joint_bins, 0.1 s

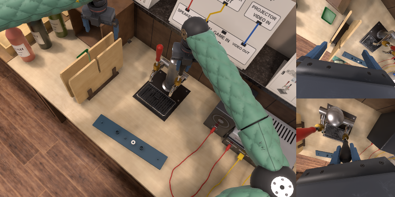R joints -62 134 75 89 109 -96 -148, 837 -308 300, 0 0 -100, 17 -99 0, 26. L joints 115 23 -99 76 -68 97 -127, 875 42 341, 0 0 -100, 0 -100 0, 110. Torso joints 572. Base. Camera 269 -274 1073, 45 7 -89, 27 -96 6

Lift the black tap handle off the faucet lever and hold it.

132 129 125 127 131 128 127 1 128 128 128 128 128 128 128 162 128 128 128 128
